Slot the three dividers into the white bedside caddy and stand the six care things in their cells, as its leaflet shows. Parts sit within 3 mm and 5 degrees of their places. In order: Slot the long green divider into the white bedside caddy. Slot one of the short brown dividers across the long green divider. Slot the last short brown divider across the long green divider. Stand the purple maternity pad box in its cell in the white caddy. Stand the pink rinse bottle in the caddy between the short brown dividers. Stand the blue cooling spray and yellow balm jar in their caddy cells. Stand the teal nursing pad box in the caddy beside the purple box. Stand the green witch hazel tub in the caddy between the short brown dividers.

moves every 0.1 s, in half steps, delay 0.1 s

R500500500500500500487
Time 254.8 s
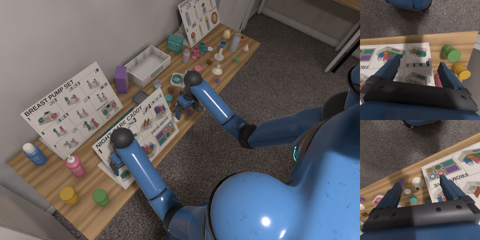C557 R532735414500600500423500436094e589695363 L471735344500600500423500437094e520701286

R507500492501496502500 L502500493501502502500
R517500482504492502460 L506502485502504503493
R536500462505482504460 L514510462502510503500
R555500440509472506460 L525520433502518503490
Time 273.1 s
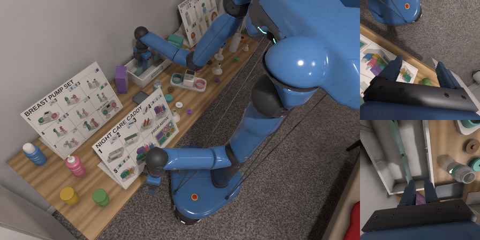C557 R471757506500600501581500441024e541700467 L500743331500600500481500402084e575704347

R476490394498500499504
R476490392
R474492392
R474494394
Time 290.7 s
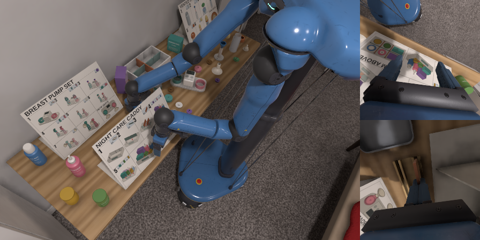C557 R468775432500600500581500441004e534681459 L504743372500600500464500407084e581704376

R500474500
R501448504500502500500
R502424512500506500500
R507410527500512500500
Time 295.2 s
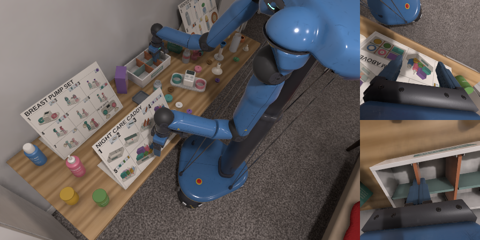C557 R489773542497600502441500419004e558696501 L504743372500600500464500407084e581704376

hold
R502504498502500500510
R502504498502500500505
R502504498500500502500
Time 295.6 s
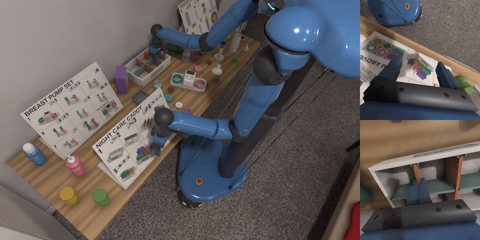C557 R489773542497600502441500419004e557696501 L504743372500600500464500407084e581704376

hold
hold
hold
hold
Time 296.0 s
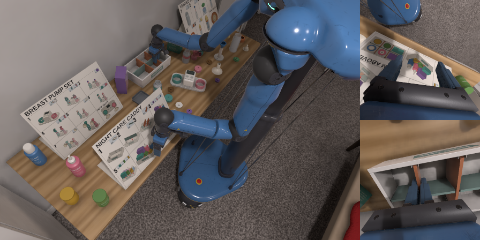C557 R489774541497600502441500419009e558696501 L504743372500600500464500407084e581704376

hold
R500488500500500500509
R500474500500500500513
R501450504500504500500
R503428508500510500534
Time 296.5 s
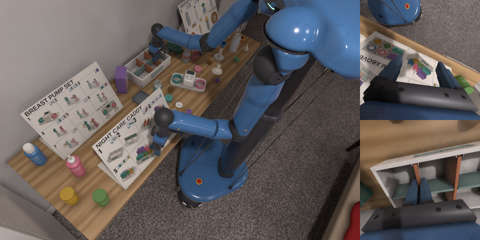C557 R489771541496600502441500419009e559697501 L504743372500600500464500407084e581704376

R504422519500520500500
R507430525498530498540
R508442529498536498500
R508456531498536498521
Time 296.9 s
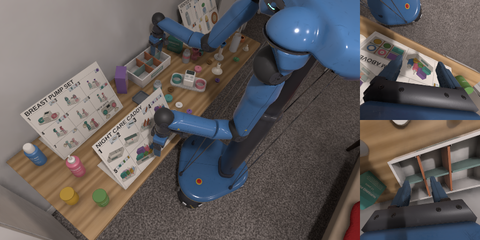C557 R490756545497600502430500429057e560697502 L504743372500600500464500407084e581704376

R508466533498536498500
R508470531498536500500
R508472531498536500500
R507476527498534498500
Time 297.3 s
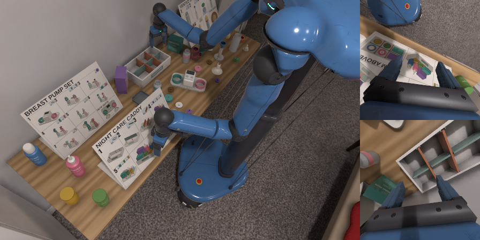C557 R492747552498600502413499451078e558695505 L504743372500600500464500407084e581704376

R505482521500524498500
R504488513500514500500
R501494506500508500500
hold
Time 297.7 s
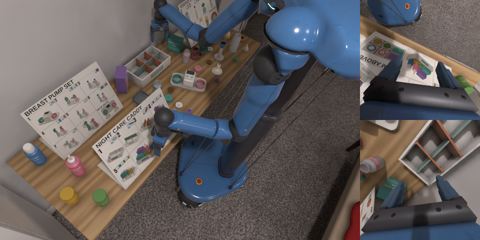C557 R493743557499600501405500468078e557694508 L504743372500600500464500407084e581704376

hold
hold
B501502500
B505508500
B510517500
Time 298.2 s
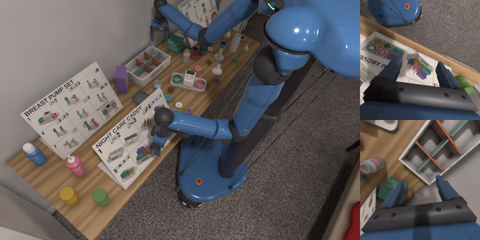C557 R493743557499600501405500470078e556694508 L504743372500600500464500407084e581704375

B515526500
B520534500
B524542500
B528548501
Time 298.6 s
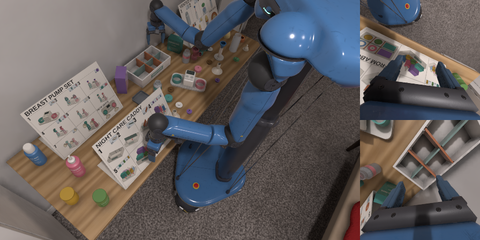C557 R486743547499600501405499470078e549694498 L497742363500600500464500407084e574704365

B530552501
B532554500
B533556500
B533556500
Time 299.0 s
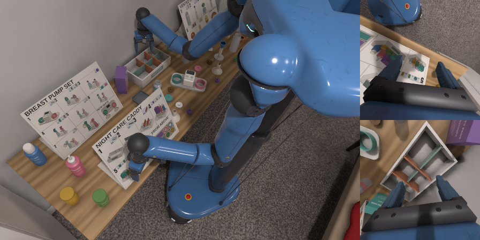C557 R470743525499600501405500470078e533694477 L481743340500600500465500406084e559704344

B532556500
B530553500
B528548501
B525543501
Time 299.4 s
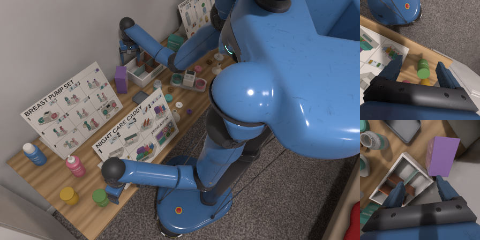C557 R453743502500600501405500470078e517694454 L464743317500600500465500406084e542704321

B521536500
B516528500
B512520500
B507511500
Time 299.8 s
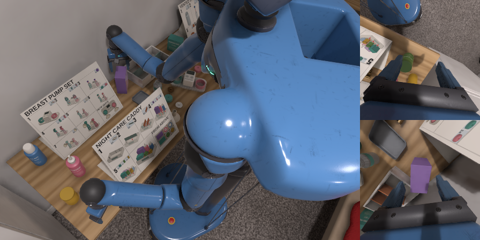C557 R441743486500600502405500469078e505694438 L453743301500600501465501406084e531704306

hold
hold
hold
hold
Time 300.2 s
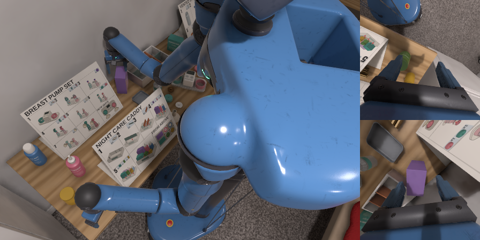C557 R440743484500600501405500469078e503694436 L452743299500600500465500406084e529704303

hold
hold
R498492500500504500500
R501486506500510500500
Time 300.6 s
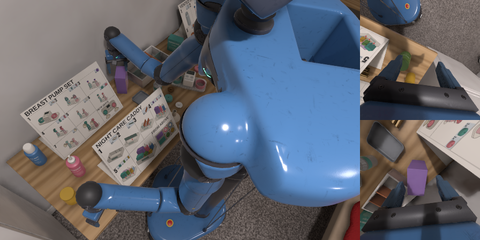C557 R440743484499600501405500469078e503694436 L452743299500600500465500406084e529704303

R506476515498520500500
R509470521498526500500
R507486523500526500500
R504510517500524500500
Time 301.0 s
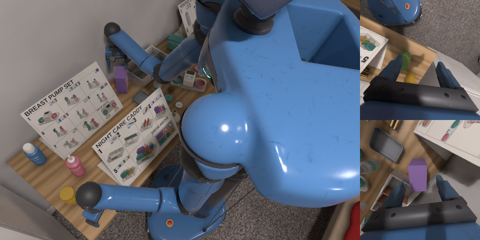C557 R441738487500600501402500483078e503693438 L452743300500600500465500406084e529704303

R503536510498518500500
R501550506500510500500
R502540502
R502524500500500500500
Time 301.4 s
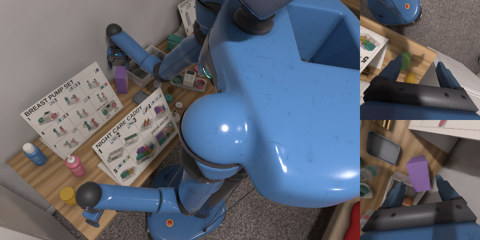C557 R441745490500600500400500496078e503693439 L452743299500600500465500406084e529704303

hold
hold
hold
hold
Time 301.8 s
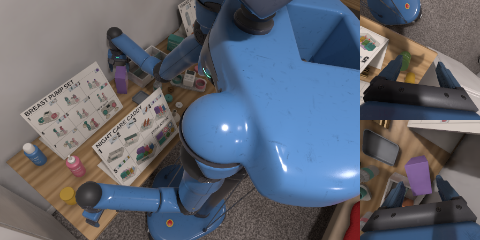C557 R442748490500600500400500496078e503693439 L452743299500600500465500406084e529704303

R500518500500500500497
R500536502
R502550502
R502556502
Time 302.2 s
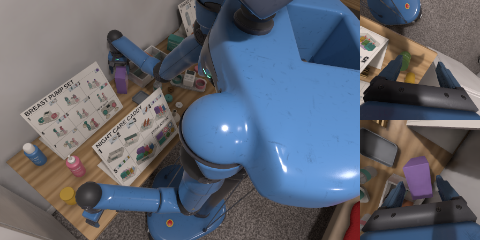C557 R441753490500600500400500496078e503693439 L452743299500600500465500406084e529704303

R502544500
R500524500502500500497
R500508500
R500502500500500500497
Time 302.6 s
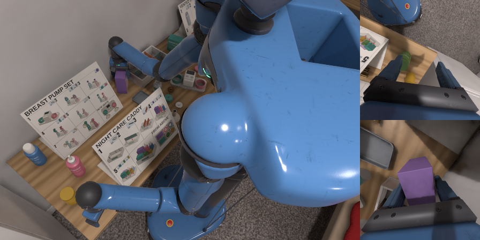C557 R442762490500600500400500496072e502692439 L452743300500600500465500406084e529704303

hold
R500498500500500500497
hold
R500500500500500500497
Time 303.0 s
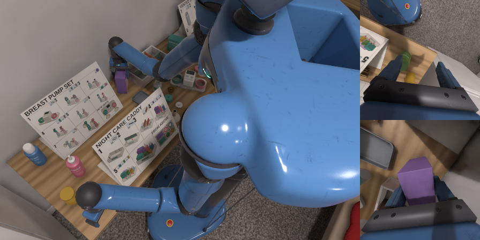C557 R442762490500600500400500496066e502692439 L452743299500600500465500406084e529704303

hold
R500498500500500500497
hold
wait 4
R500488500
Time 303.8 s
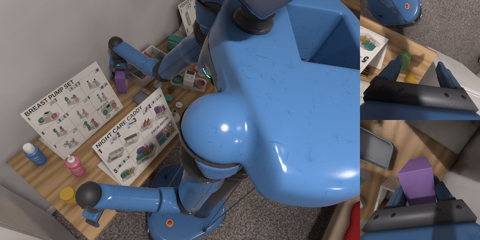C557 R442762490500600500400500496061e502692439 L452743299500600500465500406084e529704303

R502474500
R506450501500502500500
R510424503500506500500
R519410510500510500500
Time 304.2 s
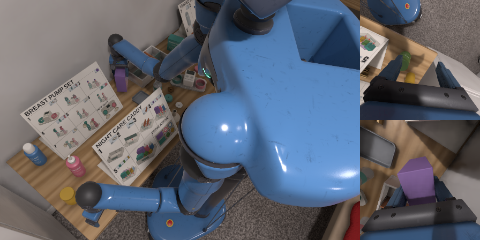C557 R442756491500600500400500497061e503693439 L452743300500600500465500406084e529704303

R532408518500516500500
R543418530500524500500
R547432542498530500500
R544450552498534500500
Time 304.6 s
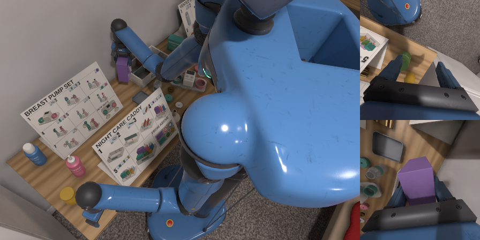C557 R448736494500600501400500509061e505693440 L452743299500600500465500406084e529704303

R537466557500536500500
R526482562500536498500
R516494567500536498500
R506510567500536500500
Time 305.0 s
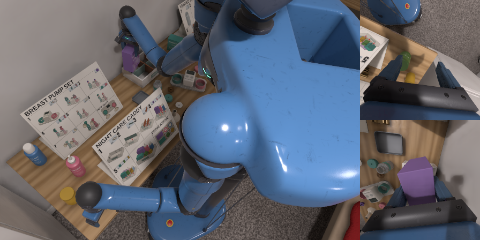C557 R456729507500600500406500535061e506690448 L452743300500600500465500406084e529704303

R498526564500532500500
R494544550502524500500
R494554531502514500500
R498544514500506500500
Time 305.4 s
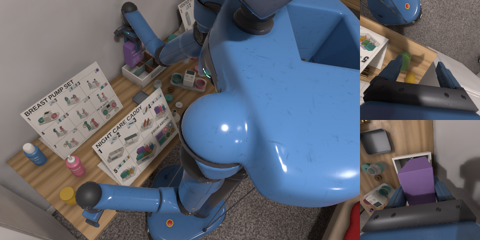C557 R456734520500600500418500557061e503684456 L452743300500600500465500406084e529704303

R499524504
R500510498
hold
R500498500502500500500
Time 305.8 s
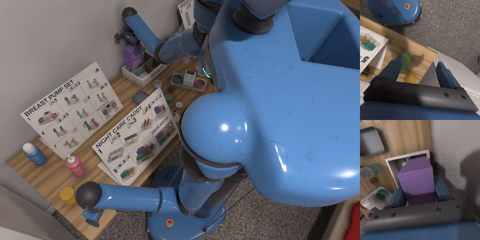C557 R456741522500600500419501559061e503683458 L452743300500600500465500406084e529704303

hold
R500502500
R500514498
R500528498
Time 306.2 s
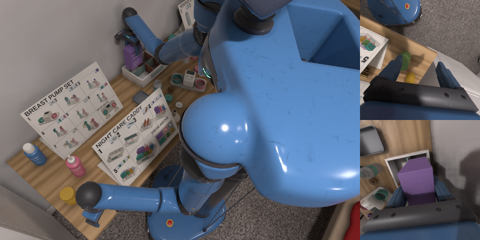C557 R456741522500600500419500559061e503683457 L452743299500600500465500406084e529704303

R500550498
R500566500
R500564500
R500548500
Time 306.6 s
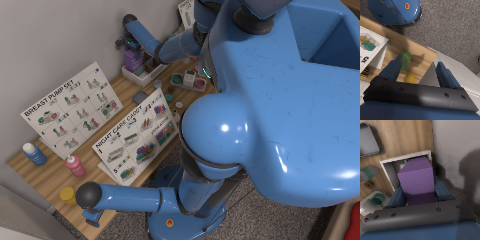C557 R456752522500600500419500559061e502683458 L452743299500600500465500406084e529704303

R500528500
R500512500500500502514
hold
hold
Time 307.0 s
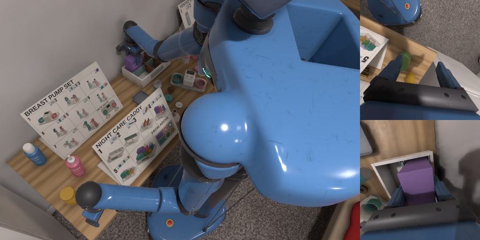C557 R456760522500600500419500559062e502681459 L452743300500600500465500406084e529704303

R500502500
hold
hold
hold
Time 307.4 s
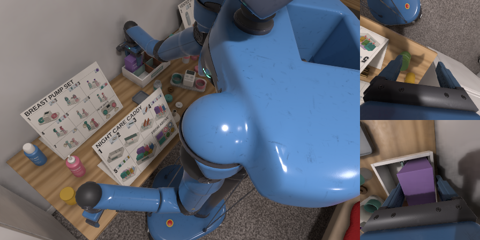C557 R456760522500600500419500559075e502681460 L452743299500600500465500406084e529704303

hold
R500488498
R500474498
R499450496
